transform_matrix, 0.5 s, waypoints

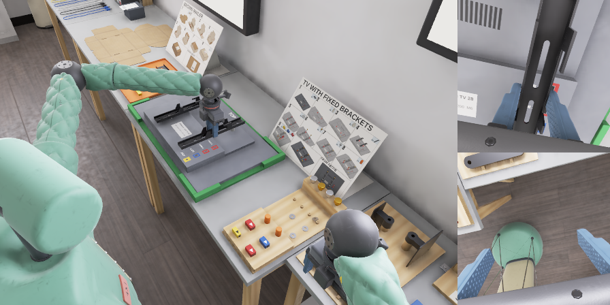R 519 -293 291, 0 0 -100, 0 -100 0, 110. L 683 471 109, 0 -1 -100, 0 -100 1, 34. Camera 161 -462 1019, 39 61 -69, 84 -54 0
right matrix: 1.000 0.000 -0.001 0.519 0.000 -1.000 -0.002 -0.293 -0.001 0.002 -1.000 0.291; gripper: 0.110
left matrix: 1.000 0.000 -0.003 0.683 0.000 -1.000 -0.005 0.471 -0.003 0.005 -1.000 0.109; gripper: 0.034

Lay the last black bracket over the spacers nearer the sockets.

right matrix: 1.000 0.000 -0.001 0.519 0.000 -1.000 -0.001 -0.293 -0.001 0.001 -1.000 0.290
left matrix: 1.000 0.001 -0.002 0.682 0.001 -1.000 0.000 0.510 -0.002 0.000 -1.000 0.099; gripper: 0.022
